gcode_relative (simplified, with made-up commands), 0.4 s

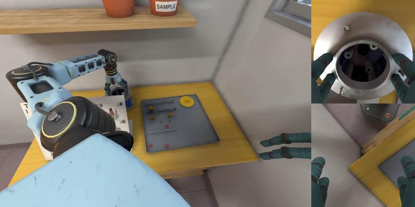R 402 -98 1161, 0 0 -100, -29 96 0, 112, tips 19 -66 131, 19 66 131, -19 66 131, -19 -66 131. L 281 629 936, -1 -1 -100, 86 -51 0, 91, tips 19 54 131, 19 -54 131, -19 -54 131, -19 54 131. Base. Head 49 50. Camera 102 61 1468, 42 49 -77, 76 -65 0

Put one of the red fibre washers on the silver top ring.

T2 G91 G1 X0.4 Y0.4 Z19.9 A0.0 B0.0 C0.0 S91.8
T2 M100 (thumb) 0.0 -1.5 0.1
T2 M100 (index) 0.0 2.7 0.0
T2 M100 (middle) 0.0 0.9 0.1
T2 M100 (ring) 0.0 -1.8 0.0
